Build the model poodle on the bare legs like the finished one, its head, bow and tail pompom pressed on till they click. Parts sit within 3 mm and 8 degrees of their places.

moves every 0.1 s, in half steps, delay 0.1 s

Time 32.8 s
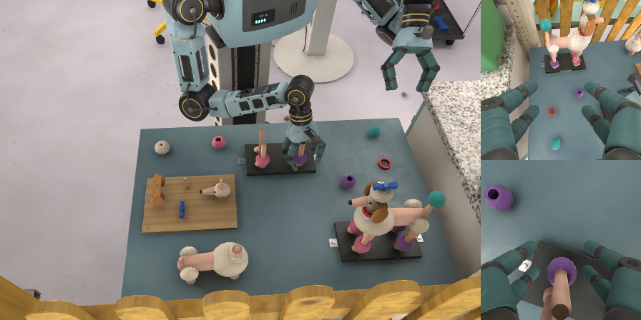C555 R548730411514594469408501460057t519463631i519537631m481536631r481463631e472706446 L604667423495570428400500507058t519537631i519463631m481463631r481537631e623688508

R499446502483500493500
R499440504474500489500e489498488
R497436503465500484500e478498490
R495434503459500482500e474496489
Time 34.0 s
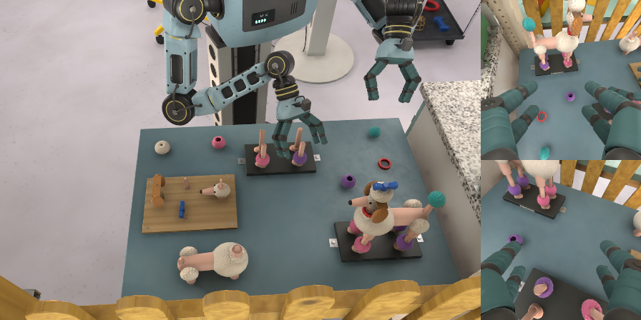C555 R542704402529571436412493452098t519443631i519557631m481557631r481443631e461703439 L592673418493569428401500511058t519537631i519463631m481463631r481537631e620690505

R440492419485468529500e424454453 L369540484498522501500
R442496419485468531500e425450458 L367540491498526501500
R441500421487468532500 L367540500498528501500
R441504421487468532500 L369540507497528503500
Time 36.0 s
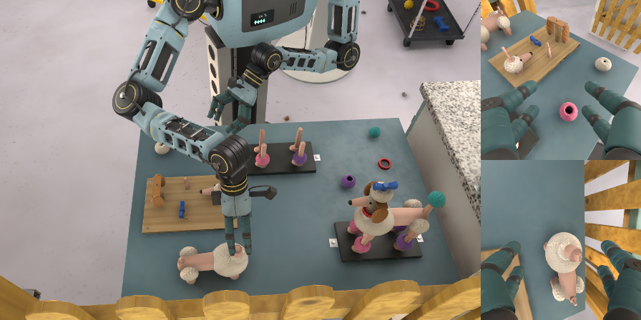C555 R502713346509595470500469405099t519442631i519558631m481558631r481442631e440674414 L489717433444563446431501572058t519537631i519463631m481463631r481537631e583706499

R476522460539486515500 L473546499
R477526462538490513500 L488524499
R480530469530494511500
R483534479521496508500 L501502502
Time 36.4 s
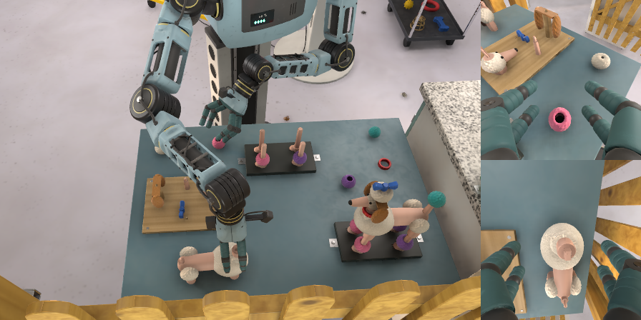C555 R498717339503600493509493401099t519442631i519558631m481558631r481442631e453670407 L483724433443563447433500574058t519537631i519463631m481463631r481537631e579707500

R489526488
hold
hold
hold
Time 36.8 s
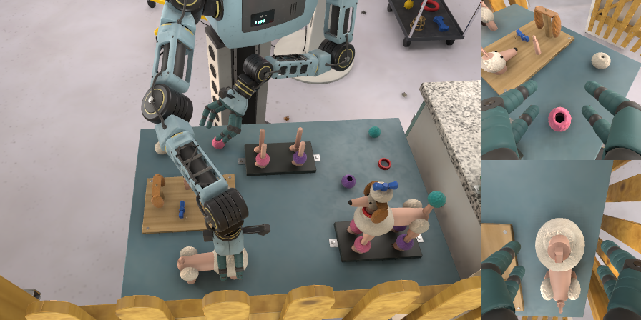C555 R496721337500600500511500401099t519442631i519558631m481558631r481442631e460667405 L483724433442563447433500574058t519537631i519463631m481463631r481537631e579707500

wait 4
R503498503
L503498503
hold
hold
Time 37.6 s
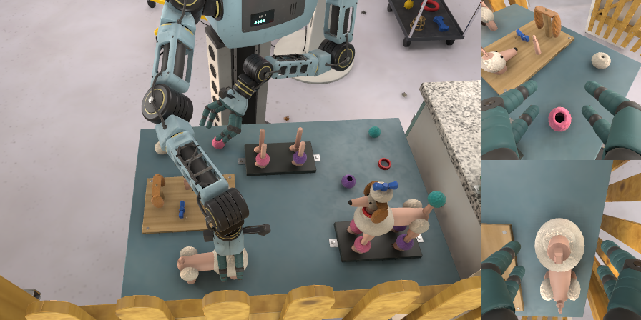C555 R496721337500600500511500401099t519442631i519558631m481558631r481442631e460667405 L484724433442563447433500574058t519537631i519463631m481463631r481537631e579707500

hold
L499500502
L499504502
L501528502
L503552503e507500506
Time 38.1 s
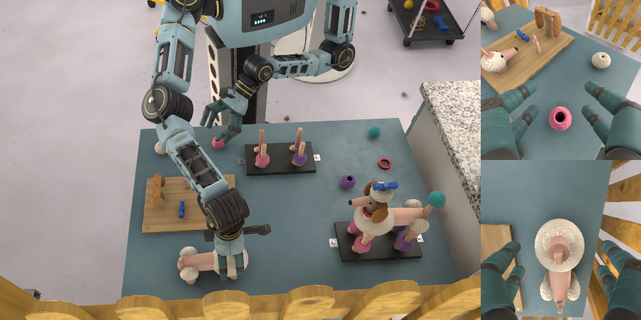C555 R496721337500600500511500401099t519442631i519558631m481558631r481442631e460667405 L484724433442563447433500574058t519537631i519463631m481463631r481537631e579707500

L503566503
L501564502500500500500
L501544502
hold
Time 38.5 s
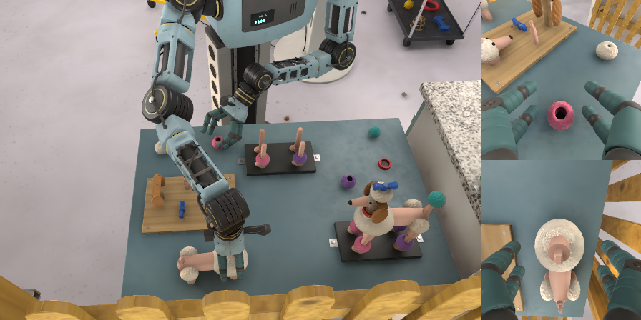C555 R496721337500600500511500401099t519442631i519558631m481558631r481442631e460667405 L484732433443563447433500574058t519537631i519463631m481463631r481537631e580707502

L501508502
Lt500494500i500506500m500506500r500494500
Lt500488500i500512500m500512500r500488500
Lt500488500m500512500
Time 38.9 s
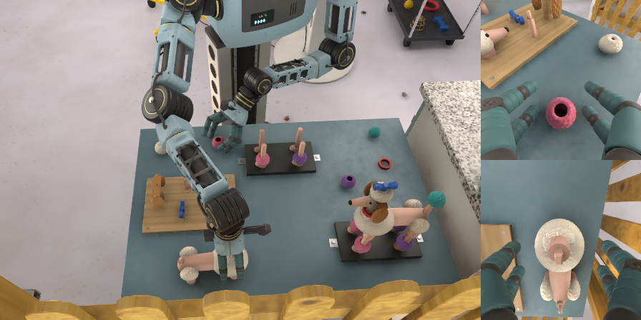C555 R496721337500600500511500401099t519442631i519558631m481558631r481442631e460667405 L484737433443563448433500574056t519536631i519464631m481463631r481536632e580707502

Lt500489497i500518496m500518496r500482495
Lt500497500i500504500m500504500r500496500
Lt500488496i500518494m500521493r500479493
Lt500478492i500530486m500537483r500463483
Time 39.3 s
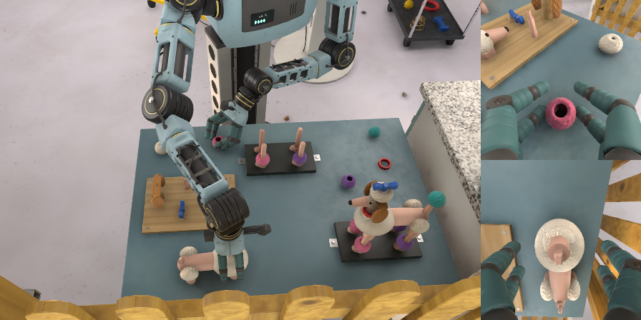C555 R496721337500600500511500401099t519442631i519558631m481558631r481442631e460667405 L484737433443563448433500574027t519523630i519480629m481473631r481526631e580707502

Lt500503501i500495502m500502500r500499500
hold
Lm500502500
Lr500498500
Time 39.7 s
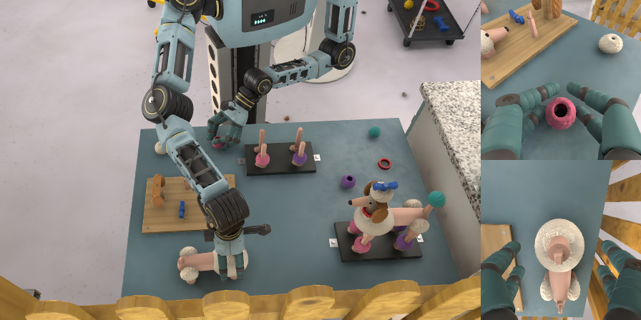C555 R496721337500600500511500401099t519442631i519558631m481558631r481442631e460667405 L484737433443563448433500574016t519519630i519486629m481473631r481526631e580707502

Lm500504500r500497500
Li500498500m500504499r500496499
L502484501m500505499
L504460493500498500500r500495499
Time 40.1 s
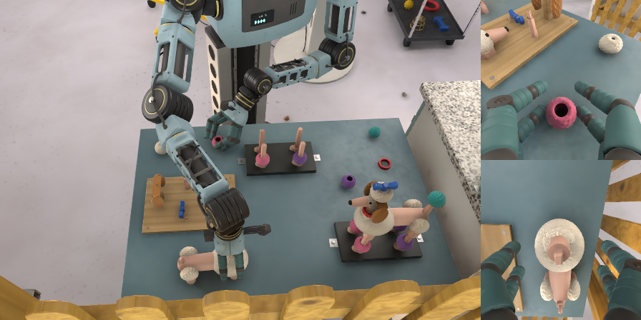C555 R496721337500600500511500401099t519442631i519558631m481558631r481442631e460667405 L484737433443563448433500574032t519524631i519476631m481473632r481527632e580707502

L512434479500494500500m500505499r500495499
L522416460500486500500r500494499e492492469
L536406446500480500500m500506499e491490464
L549404437500474500500r500493499e492488462
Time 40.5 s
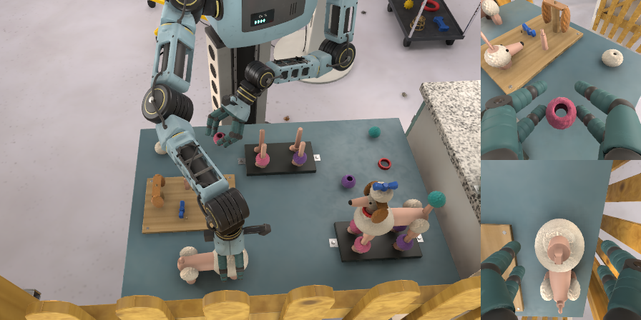C555 R496721337500600500511500401099t519442631i519558631m481558631r481442631e460667405 L486726428445563445429500571033t519524631i519475631m481474631r481527631e580707500

L565408439500472500500e499488468
L579410450498470499500m500507498r500493499
L592418470498470499500
L601428495498470499500r500493498
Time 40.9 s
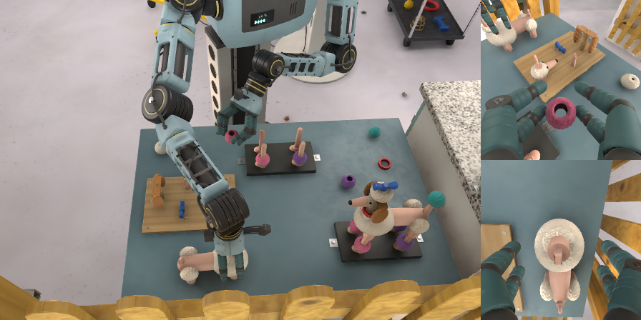C555 R496721337500600500511500401099t519442631i519558631m481558631r481442631e460667405 L495713419453563438420500560033t519524631i519475631m481474632r481526631e580705495

L598446522500474500500m500508498r500492498e537504523
L589466540501478498500e543506537
L568490544r500492498e542506541
L546514536501492498500r500491498e536504543
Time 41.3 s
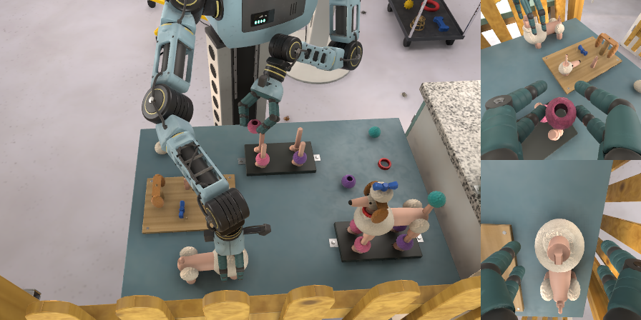C555 R496721337500600500511500401099t519442631i519558631m481558631r481442631e460667405 L513702421464563431412500547033t519524631i519475631m481474631r481526631e585705498

R499498504 L524522524500496500500m500509498e526504532
L511518513
hold
Lm500510498r500490498
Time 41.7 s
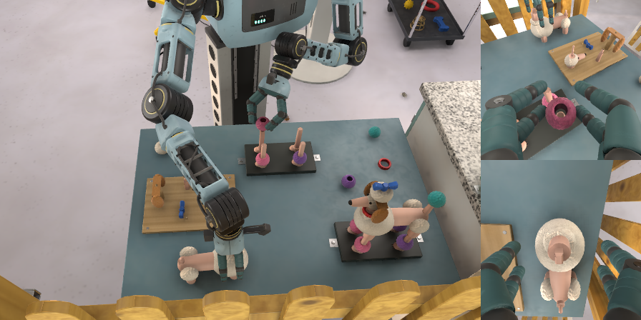C555 R496721337500600500511500401099t519442631i519558631m481558631r481442631e460667405 L518705425465563431411500545033t519524631i519475631m481474631r481526631e590706504

hold
hold
L501506502498500499500m500511498
L501514502r500489498
L501522502
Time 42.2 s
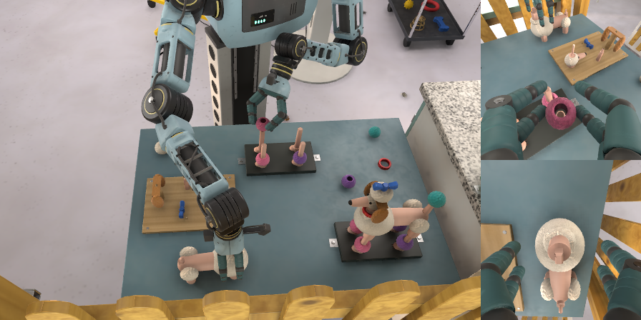C555 R496721337500600500511500401099t519442631i519558631m481558631r481442631e460667405 L518706425466563430410500545033t519524631i519475631m481474631r481526631e590706504

L501528502r500489497
L501544502m500512497
L501562502r500488497
L501578502e515500529
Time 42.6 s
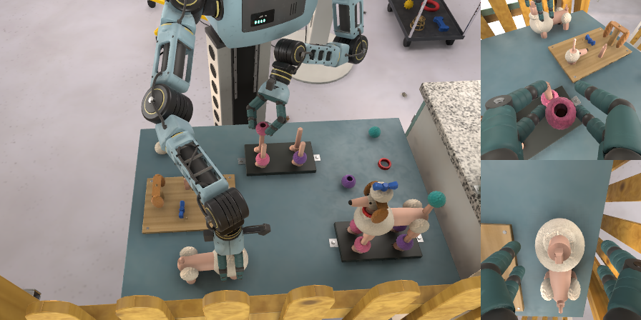C555 R496721337500600500511500401099t519442631i519558631m481558631r481442631e460667405 L518710425466563430410501545033t519524631i519475631m481474632r481526631e591706507

L501586504e513500529
L501580504m500513497r500488497e510500524
R501498502 L501566504t500506500i500494500m500507498r500494498e505500518
L501542502t500513500i500488500m500499498r500502498
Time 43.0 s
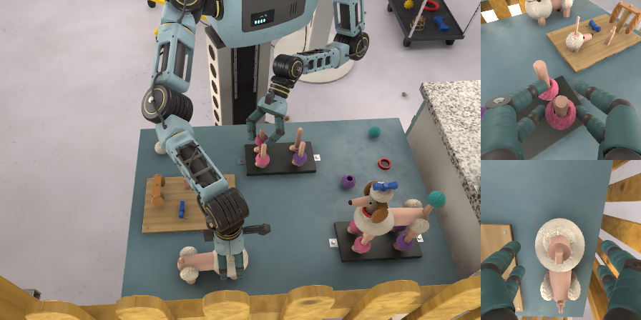C555 R496721337500600500511500401099t519442631i519558631m481558631r481442631e460667405 L518725425466563430410501544033t519525631i519475631m481474632r481526631e593707512

Lm500496499r500504499
Li500492500m500495499r500506499
Lm500493500r500507500
Lm500493501r500507501
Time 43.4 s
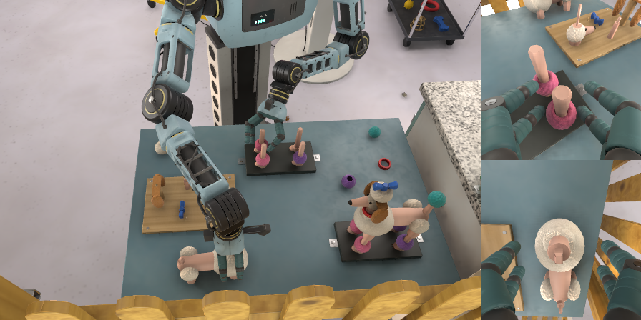C555 R496721337500600500511500401099t519442631i519558631m481558631r481442631e460667405 L518729425466563430410501544056t519537631i519464631m481470630r481530630e593707513

Lm500494501r500506501
hold
hold
hold
L499470502
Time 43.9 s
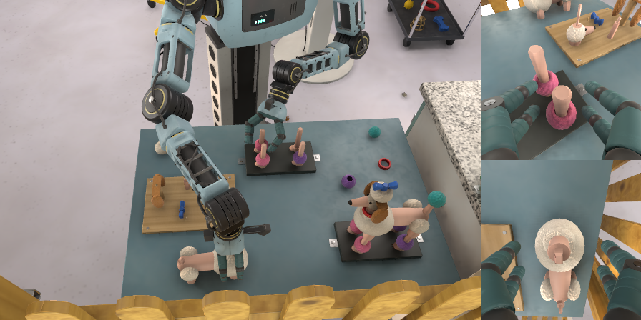C555 R496721337500600500511500401099t519442631i519558631m481558631r481442631e460667405 L518729425466563430410500545058t519537631i519463631m481464631r481537631e593707513

L499438502
L501408502e494498471
L504392501e493496460
L515398492500498500500e494494455
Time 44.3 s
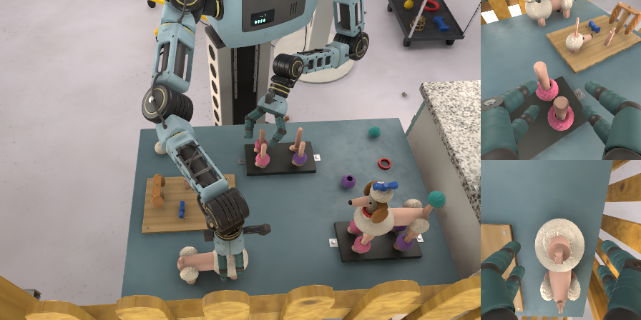C555 R496721337500600500511500401099t519442631i519558631m481558631r481442631e460667405 L518723425466563430410501545058t519537631i519463631m481464631r481537631e593707511

L529414479500496500500e500492454
L556436458500492500500e514488458
L580456439502490501500e525484461
L599474428502486499500e533480470
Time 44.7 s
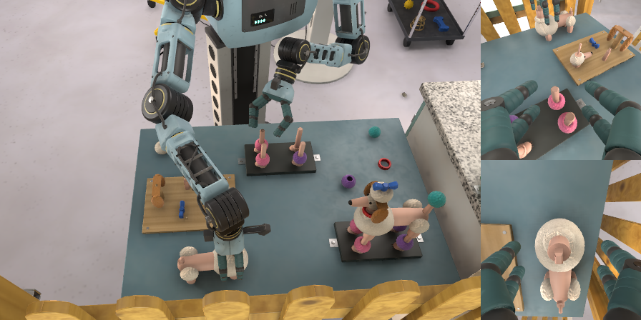C555 R496721337500600500511500401099t519442631i519558631m481558631r481442631e460667405 L522706421467563430410500543058t519537631i519463631m481464631r481537631e593705504

L611488425502482499500e537480479
L615502431502480499500e539480488
L620512436502480499500
L622522443504478499500
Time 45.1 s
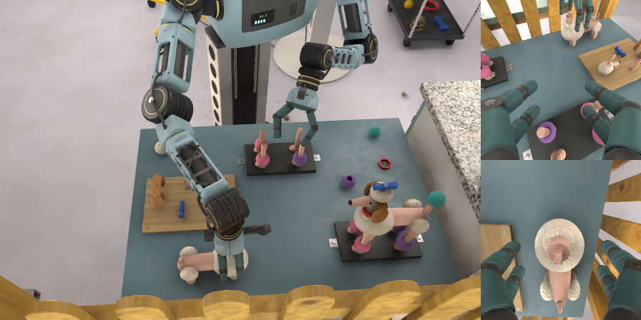C555 R496721337500600500511500401099t519442631i519558631m481558631r481442631e460667405 L539703409474564428406500535058t519537631i519463631m481464631r481537631e599702500

L626530451504478499500
L627538461504478499500
L624546473502480499500
L618560486503482497500e536488535
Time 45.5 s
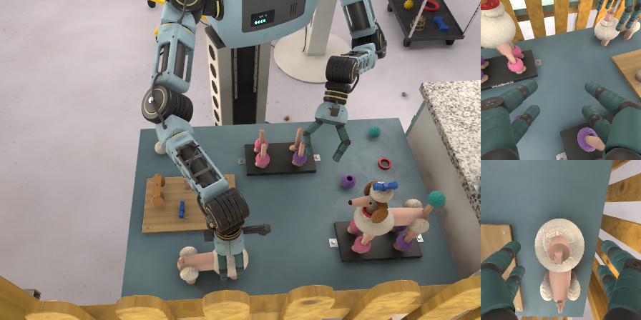C555 R496721337500600500511500401099t519442631i519558631m481558631r481442631e460667405 L560708399482567428403499523058t519537631i519463631m481464631r481537631e605700501

L607570495503484497500e533490538
L581572500
L552564498
L527544499500496500500
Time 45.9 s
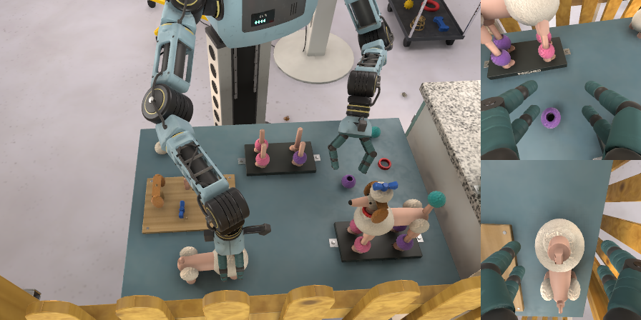C555 R496721337500600500511500401099t519442631i519558631m481558631r481442631e460667405 L578719397489568427401500514058t519537631i519463631m481464631r481537631e610698507

hold
hold
hold
hold
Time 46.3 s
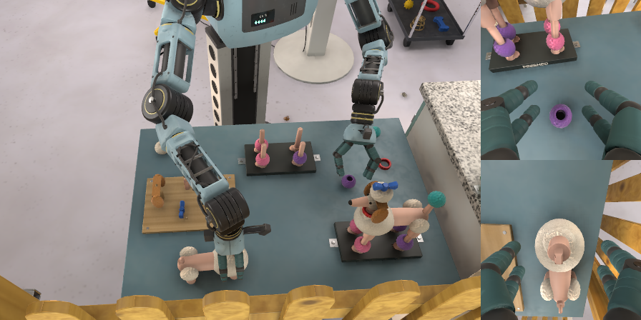C555 R496721337500600500511500401099t519442631i519558631m481558631r481442631e460667405 L582724397490568427401500513058t519537631i519463631m481464631r481537631e610698509

hold
hold
L498498501
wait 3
L501526504
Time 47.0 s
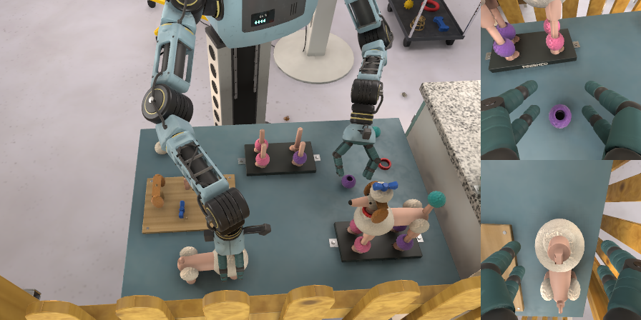C555 R496721337500600500511500401099t519442631i519558631m481558631r481442631e460667405 L582724397491568427401500513058t519537631i519463631m481464631r481537631e610699509

L501552504501502498500
L501568504
L501564502
L501542502
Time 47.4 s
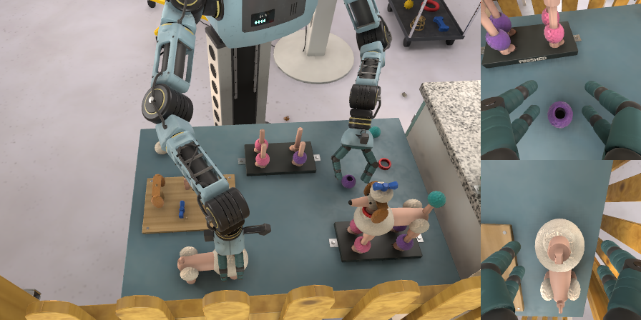C555 R496721337500600500511500401099t519442631i519558631m481558631r481442631e460667405 L582731397490568428401500513058t519537631i519463631m481464631r481537631e609700510

hold
hold
L499502502t500494500i500506500m500506500r500494500
L499500502t500488500i500512500m500512500r500488500
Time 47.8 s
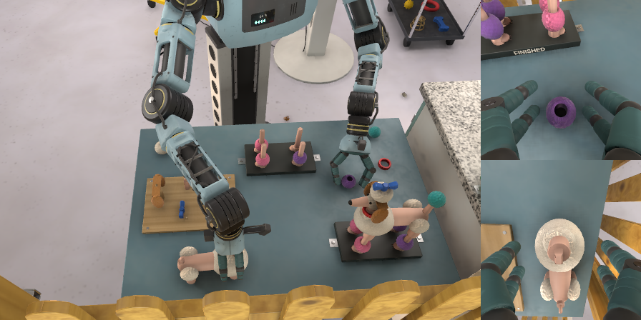C555 R496721337500600500511500401099t519442631i519558631m481558631r481442631e460667405 L582736397491568428401501514058t519537631i519463631m481464631r481537631e608700511

Lt500488500r500488500
Lt500489498i500518496m500518496r500482496
Lt500497500i500504500m500501500r500499500
Lt500488496i500519493m500522492r500478493
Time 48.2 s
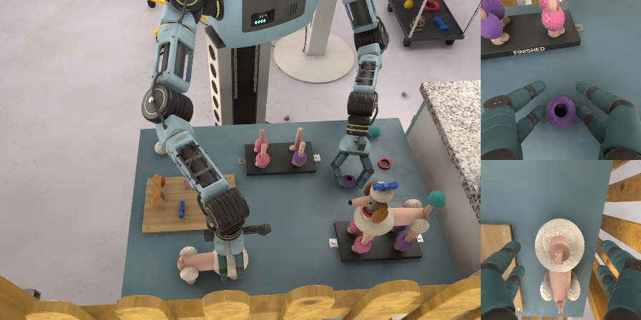C555 R496721337500600500511500401099t519442631i519558631m481558631r481442631e460667405 L582737397491568428401501514033t519525631i519475631m481473631r481527631e607700511

Lt500478491i500531484m500539481r500462482
Lt500503501i500495501m500502500r500498500
Lr500498500
hold
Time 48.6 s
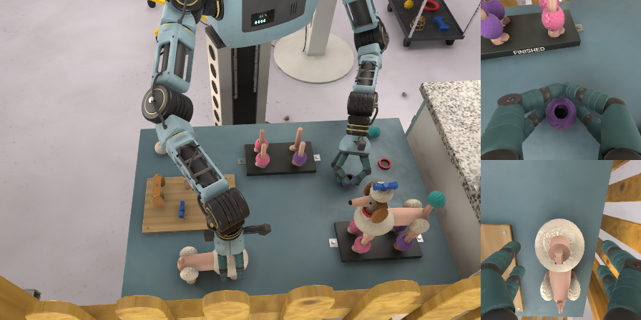C555 R496721337500600500511500401099t519442631i519558631m481558631r481442631e460667405 L582737397491568428401501514000t519510625i519496623m481475631r481526631e607700511

Li500489503m500503500
Lr500496500
Lm500504500r500495500
L499484504m500505499
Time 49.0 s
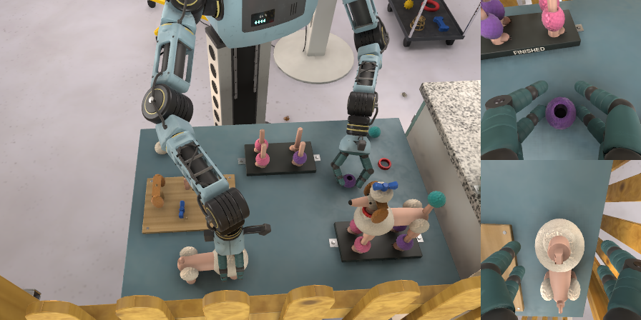C555 R496721337500600500511500401099t519442631i519558631m481558631r481442631e460667405 L582737397491568428401501514032t519524631i519476631m481473632r481527631e607700511

L496458507500498500500r500495499
L485428515500494500500m500506499r500494499e505496497
L470408527500486500500e495502496
L451400540500480500500m500507498e480510496
